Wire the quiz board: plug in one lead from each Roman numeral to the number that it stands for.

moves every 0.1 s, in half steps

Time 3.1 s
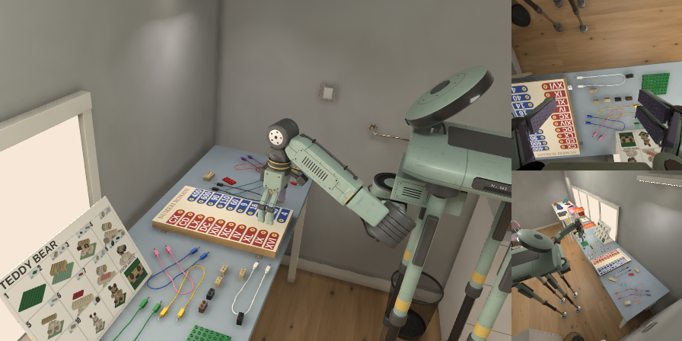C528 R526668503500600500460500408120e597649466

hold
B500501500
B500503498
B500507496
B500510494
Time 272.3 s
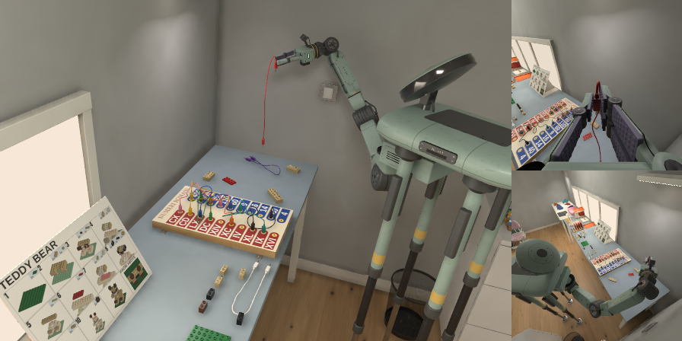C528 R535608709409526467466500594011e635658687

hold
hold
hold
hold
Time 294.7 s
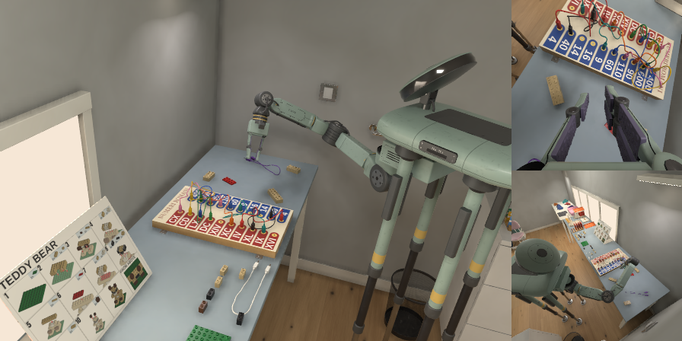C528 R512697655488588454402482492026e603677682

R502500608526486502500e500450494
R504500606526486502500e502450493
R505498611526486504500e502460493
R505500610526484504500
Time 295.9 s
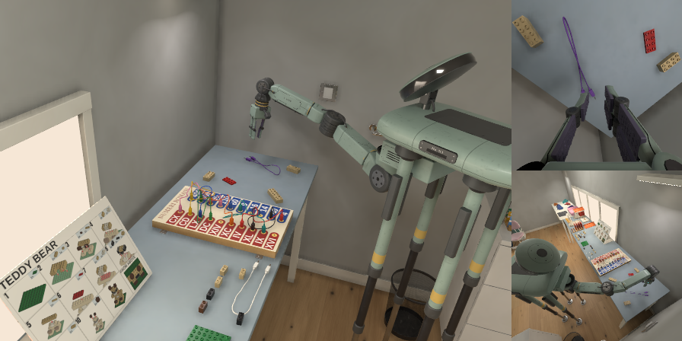C528 R515702722489599501412491453026e596664676

R503584570526486504500
R501588550526484502500
R501582531524486503500
R500566515518488503500
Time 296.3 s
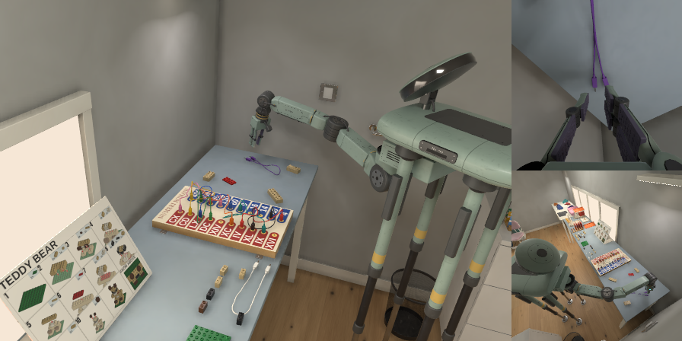C528 R516719734487598517418499443026e603672681

R501548504511494503500
R500530500
R500516500
hold
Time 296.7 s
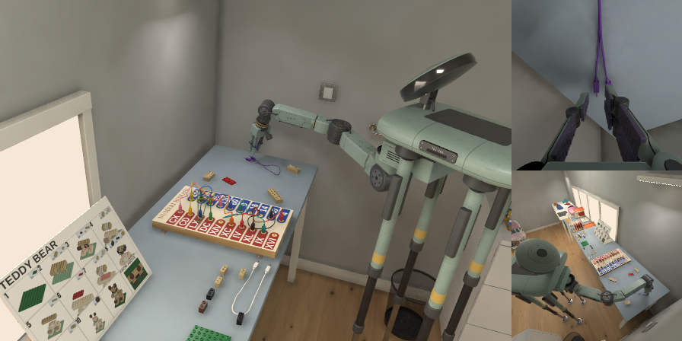C528 R516726734485596522420501441026e607676684

R500502500
hold
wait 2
R503528501500496500493
R506554500
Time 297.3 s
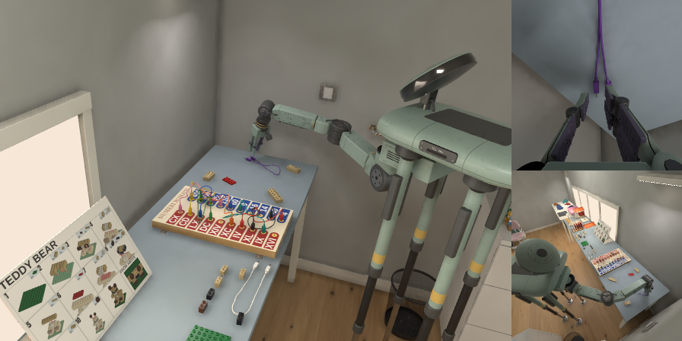C528 R516728734485596522420501440025e608677684

R506558500498496501500
R500538500
R499522498500500500500
R500510500
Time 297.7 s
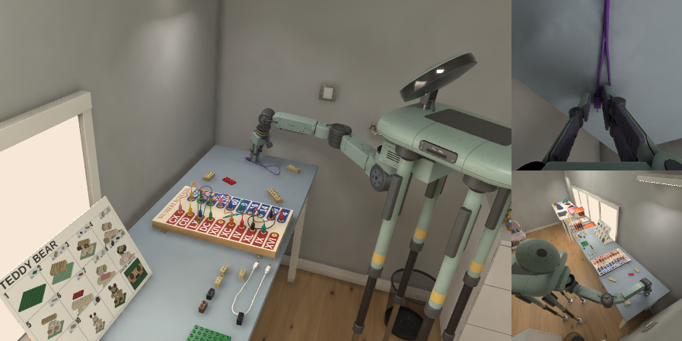C528 R517737734484597521421500439019e609682685

R500504500
R500504500500500500481
hold
hold
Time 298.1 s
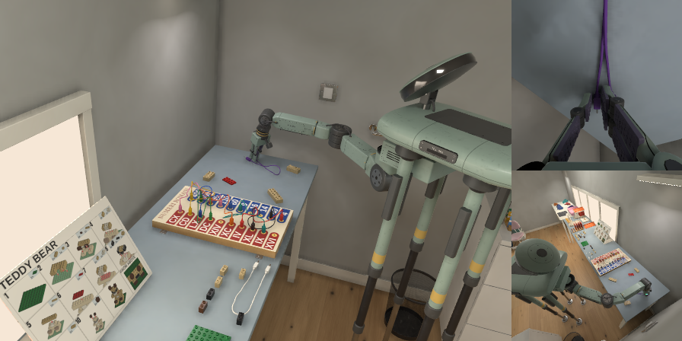C528 R517738734484597521421500439013e609682685

hold
hold
hold
hold
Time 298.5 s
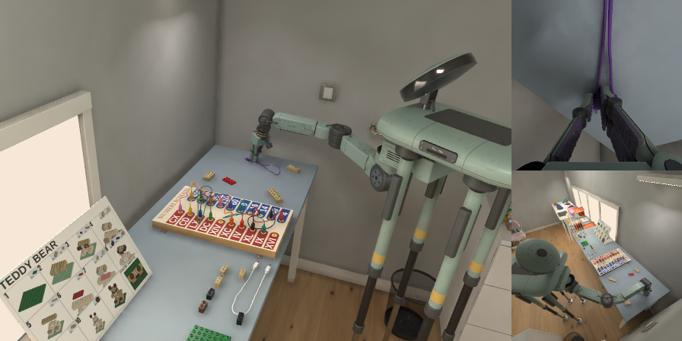C528 R517738734484597521421500439011e610682685

hold
hold
hold
R500486500
R500470500497500499500
